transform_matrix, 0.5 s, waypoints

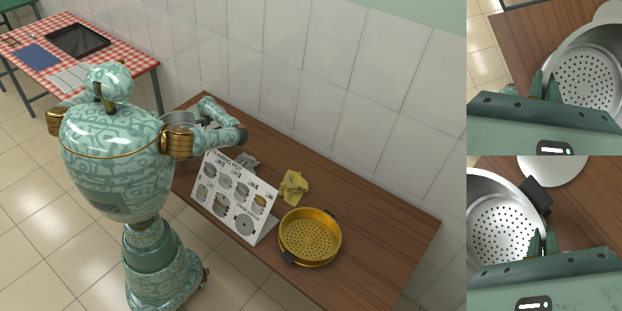R 547 -147 196, 34 24 -91, 53 -85 -2, 9. L 415 79 191, 44 23 -87, 52 -86 3, 9. Base. Camera -815 -674 1462, 67 18 -72, 25 -97 -1
right matrix: 0.772 0.534 0.344 0.547 0.478 -0.845 0.238 -0.147 0.418 -0.019 -0.908 0.196; gripper: 0.009
left matrix: 0.735 0.516 0.440 0.415 0.461 -0.856 0.233 0.079 0.497 0.032 -0.867 0.191; gripper: 0.009
base: 0.000 0.000 0.000

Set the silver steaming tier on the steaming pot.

right matrix: 0.787 0.500 0.361 0.548 0.454 -0.866 0.211 -0.147 0.418 -0.002 -0.908 0.192; gripper: 0.000
left matrix: 0.744 0.514 0.426 0.411 0.450 -0.857 0.249 0.078 0.494 0.006 -0.870 0.187; gripper: 0.000
